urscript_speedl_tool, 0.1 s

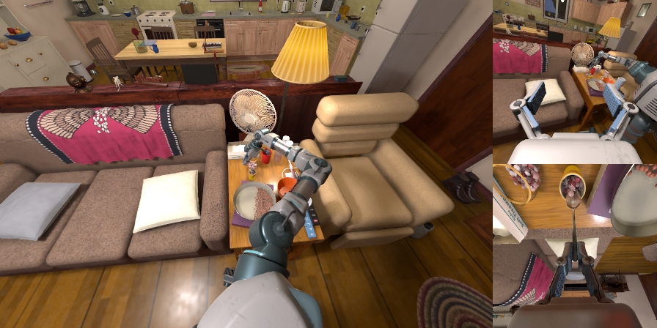R -7 747 637, -40 91 -5, 11 0 -99, 8. L -479 386 -129, 25 7 97, 96 -17 -24, 96. Base. Head -72 50. Camera 917, 0 77 64, 100 0 0

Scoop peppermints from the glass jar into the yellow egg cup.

speedl(in_tool([0.030, -0.003, -0.062, 0.01, -0.52, 0.09]), a=5) # right
rq_move(255) # right
speedl(in_tool([0.000, 0.000, 0.000, 0.00, 0.00, 0.00]), a=5) # left
rq_move(0) # left
set_base([0.000, 0.000, 0.00])
set_head([0.00, 0.00])
